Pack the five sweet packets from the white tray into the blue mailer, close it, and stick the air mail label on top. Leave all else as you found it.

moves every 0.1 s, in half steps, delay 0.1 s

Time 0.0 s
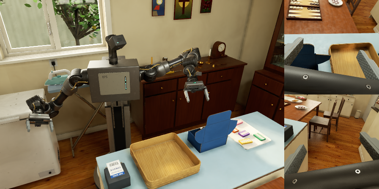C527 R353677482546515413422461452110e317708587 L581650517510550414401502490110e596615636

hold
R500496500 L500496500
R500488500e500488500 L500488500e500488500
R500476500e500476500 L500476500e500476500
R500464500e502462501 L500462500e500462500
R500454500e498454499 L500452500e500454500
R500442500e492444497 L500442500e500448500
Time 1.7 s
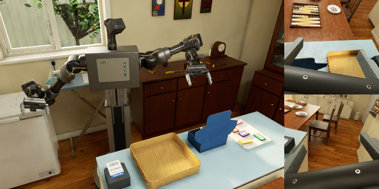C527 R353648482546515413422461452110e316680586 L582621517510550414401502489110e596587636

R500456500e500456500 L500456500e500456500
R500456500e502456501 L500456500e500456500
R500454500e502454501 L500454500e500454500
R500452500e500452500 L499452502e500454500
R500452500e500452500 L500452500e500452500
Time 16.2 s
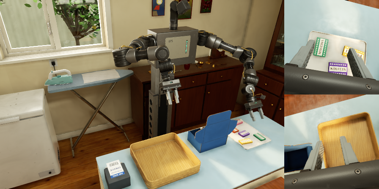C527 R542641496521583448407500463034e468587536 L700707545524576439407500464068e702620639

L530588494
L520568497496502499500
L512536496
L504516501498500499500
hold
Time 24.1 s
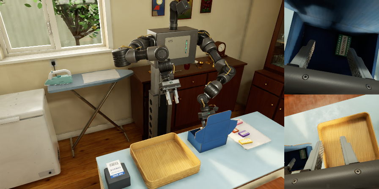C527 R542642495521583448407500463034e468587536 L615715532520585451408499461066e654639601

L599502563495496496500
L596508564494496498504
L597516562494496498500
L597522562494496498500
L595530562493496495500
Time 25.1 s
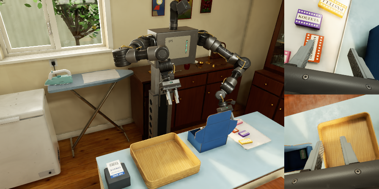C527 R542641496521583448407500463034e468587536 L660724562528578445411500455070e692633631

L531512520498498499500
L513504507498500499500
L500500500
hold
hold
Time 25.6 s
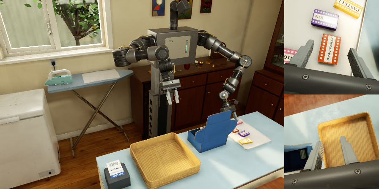C527 R542641496521583448407500463034e468587536 L668726567529577443411500454070e695631635

L501514496
L503530492
L504542489
L504544489
L504542489
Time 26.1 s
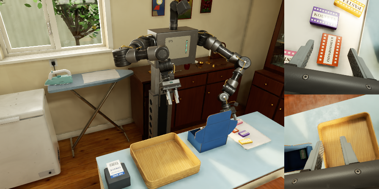C527 R542641496521583448407500463034e468587536 L668731565529577443411500454070e693634634

L503536491
L502522494
hold
hold
L500498500503500499474
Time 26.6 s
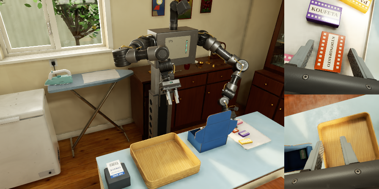C527 R542641496521583448407500463034e468587536 L669738563529577443411500454070e689638632

hold
L500498500500500500500
hold
hold
L500500500
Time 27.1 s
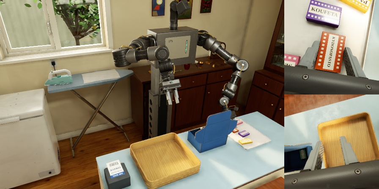C527 R542641495521583448407500463034e468587536 L669738563529577444411500454049e689638632

hold
hold
L498474499502500501500
L493444495504502501500
L475418480506502502500
L450412467508504503500e503464473
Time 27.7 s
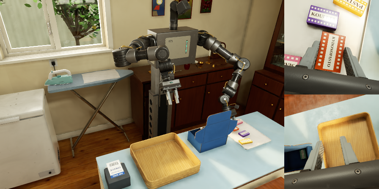C527 R542642495521583448407500463034e468587536 L668732563529578445411500454049e691635632

L429422449509506503500e478478448
L414436437509506503500e458490432
L405454432509504503500e439502421
L402460429509504505500
L402474431509504505500
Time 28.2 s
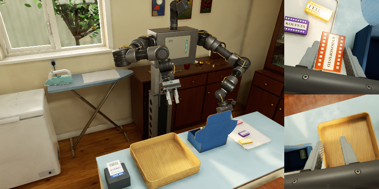C527 R542641495521583448407500463034e468587536 L650716550524582449409500458049e686631621

L400484430508504503500
L398498429506504502500
L402504431506504502500
L417508441
L438506454504502501500
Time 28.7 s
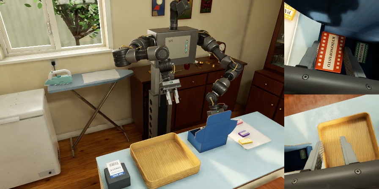C527 R542641496521583448407500463034e468587536 L626714533520586453408500461049e664633603

L466504475
L486500491
hold
hold
hold
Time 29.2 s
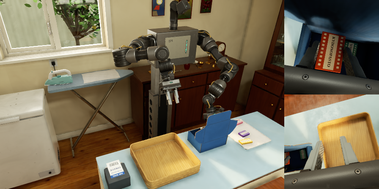C527 R542641496521583448407500463034e468587536 L620715528519587454408500462049e654633598

L501528498
L501558496
L501590496
L504598495
L504592495
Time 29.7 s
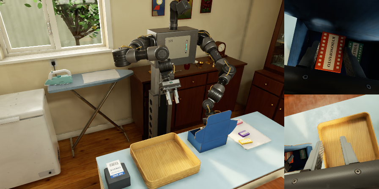C527 R542641496521583448407500463034e468587536 L621726527520587455408501462049e651637598

L501570496498502499511
L498540499
hold
hold
hold
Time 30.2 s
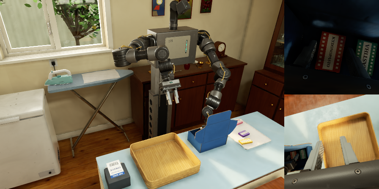C527 R542641496521583448407500463034e468587536 L621738527519587454407501462060e644643600

hold
hold
hold
L500476500
L500448500
L503416499
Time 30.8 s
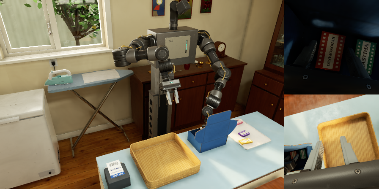C527 R542642495521583448407500463034e468587536 L621736527519587454407501462060e645643600

L508404503499498502508
L532406511498498499500
L561426524496498499515e581460516
L588454538495498496500
L602476543492496497507
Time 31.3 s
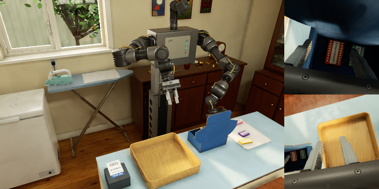C527 R542642495521583448407500463034e468587536 L628716530520585452408500462078e659634600

L609494545492496497500
L610502544491496497504
L607510545491496495500
L603518543491496495500
L602528543491496497500
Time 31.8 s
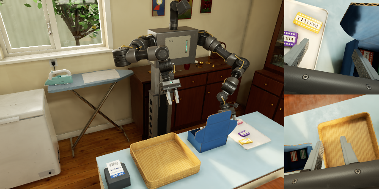C527 R542641496521583448407500463034e468587536 L653716540525581447409501459090e680630614

L602536543491496497500
L600540542491496497500
L595540538491496497500
L580534533492498497500e524502538
L560524523495498496500e515500524
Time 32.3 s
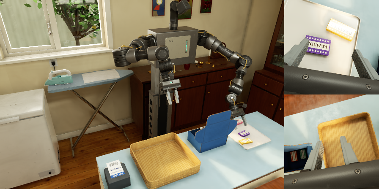C527 R542641496521583448407500463034e468587536 L677724550529577442410500455090e692630629

L531512513e508500513
Le502502505
L500502500498500499500
L500500500
hold
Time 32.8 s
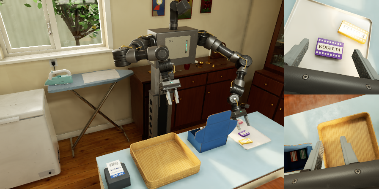C527 R542642496521583448407500463034e468587536 L682727552530575441411500455090e694630632

hold
L501514496
L503528491
L504542489
L505544487
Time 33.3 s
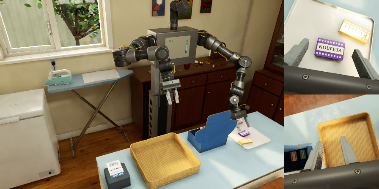C527 R542641496521583448407500463034e468587536 L683730552530575441411500455090e693632631

L507540487
L504534489
L502520494
hold
hold
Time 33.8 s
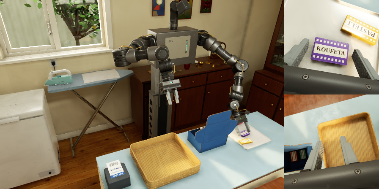C527 R542641496521583448407500463034e468587536 L684738549530575441411500455090e687638628

L502498501502498501475
hold
L500500500500500500500
hold
hold
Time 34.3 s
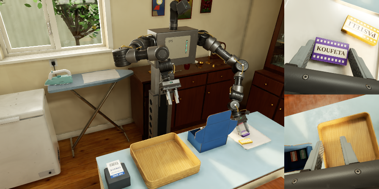C527 R542641496521583448407500463034e468587536 L684738549530575441411500455069e687638628

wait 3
L498474499501500503500
L491446497503502503500
L468420489504502501500
L438418482504504501500e514454479
L409428474504504501500
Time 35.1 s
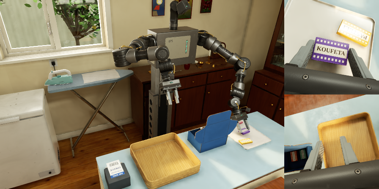C527 R542641496521583448407500463034e468587536 L682730549529576442410500455069e691632629

L393444468506504502500
L383458465506504502500
L384462463506504502500
L385468465
L384472463504502501500
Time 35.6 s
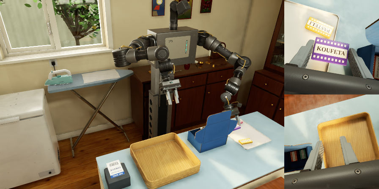C527 R542642495521583448407500463034e468587536 L658717541526579444409500459069e685629618

L382482462504502501500
L381488458504504501500e410512436
L381498458504504501500
L383504454
L384508456504502501500
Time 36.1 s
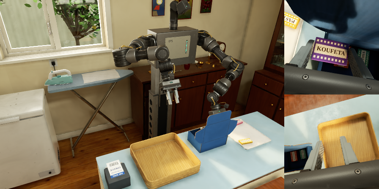C527 R542641496521583448407500463034e468587536 L630712532523581446408500461069e665633604

L390508458
L405504464501502503500
L427504472
L460502486
hold
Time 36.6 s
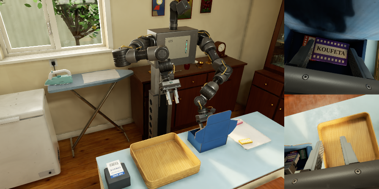C527 R542642495521583448407500463034e468587536 L606714522522582447407500462069e642636594

L500500500
L502500501
hold
L500512500
L501536496
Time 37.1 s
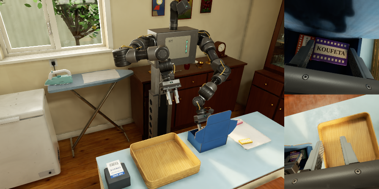C527 R542641496521583448407500463034e468587536 L604715521522582447407500462069e640636594

L502564494
L504584495
L504584495
L501572496
L501546498500500500511
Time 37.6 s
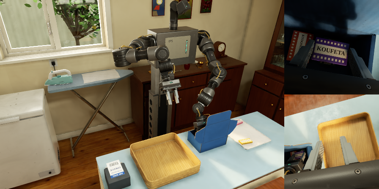C527 R542641496521583448407500463034e468587536 L605729520522582447408500462069e633641596

L500522500
hold
hold
hold
hold
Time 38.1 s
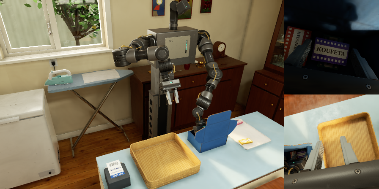C527 R542641496521583448407500463034e468587536 L605735520522582447408500462080e628644597

hold
hold
L497474508
L495444515
L499412527
L510400538500500500505
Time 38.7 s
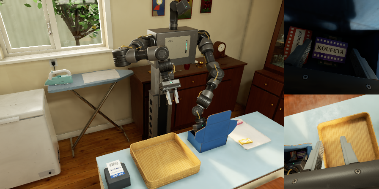C527 R542642495521583448407500463034e468587536 L604731521522582447407500462080e632642596

L542420553
L574448565498498499506
L596478575
L602488577498498499504
L604494578499498497500
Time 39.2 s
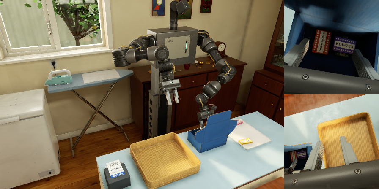C527 R542641496521583448407500463034e468587536 L615715534522581446408500461089e655639601

L604496578499496497504
L602498577e598478565
L600502576498496499500
L601508574
L603516575498498499500
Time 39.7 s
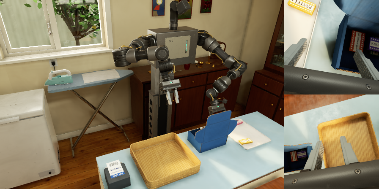C527 R542641496521583448407500463034e468587536 L639714552524580446409500460097e679635617

L601522574498498499500
L599528574498498499500
L597532573498496499500
L597532573e548474574
L597532573496498499500e540478572
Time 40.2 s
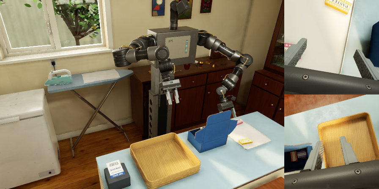C527 R542641496521583448407500463034e468587536 L663719570526580445409500457097e697628637

L594530570496498499500
L581528559
L558520544498498499500e516504561
L534512525e508510543
L513504511
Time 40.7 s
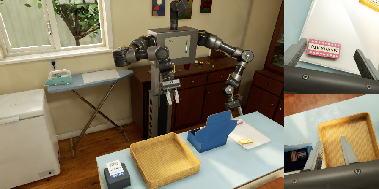C527 R542641496521583448407500463034e468587536 L683726585527578444410500456097e704625652

hold
hold
hold
hold
L499522496500498500507
